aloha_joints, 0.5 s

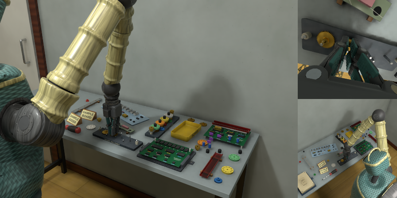R joints 147 17 14 134 -55 -26 63, 530 -184 43, 1 1 -100, -12 -99 -1, 7. Torso joints 546. Base. Camera -483 -908 715, 82 43 -38, 46 -89 0
[2.567, 0.290, 0.251, 2.337, -0.966, -0.454, 1.093, 0.06, 0.546, 0.000, 0.000, 0.000]

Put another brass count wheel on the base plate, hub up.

[2.555, 0.276, 0.242, 2.336, -0.973, -0.434, 1.100, 0.00, 0.546, 0.000, 0.000, 0.000]
